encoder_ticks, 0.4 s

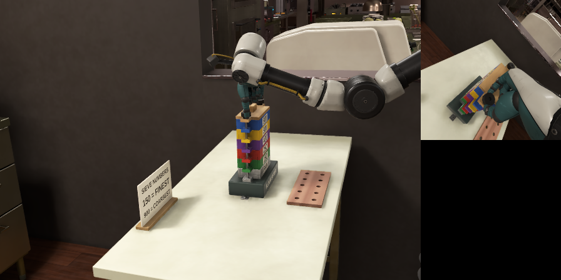R joints 52 2 60 -37 -104 74, 594 -356 1022, 1 0 -100, 5 -100 0, 12, tips 12 28 124, 16 65 125, 6 45 63, -10 43 56, -22 41 51. Torso joints 394. Base. Camera 515 997 1375, 13 -94 -31, -99 -12 -5
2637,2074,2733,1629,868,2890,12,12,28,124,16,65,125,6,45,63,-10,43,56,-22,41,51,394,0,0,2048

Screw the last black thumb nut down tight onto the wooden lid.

2647,2072,2713,1624,858,2920,0,21,51,117,19,42,117,6,45,63,-10,43,56,-21,41,52,394,0,0,2048
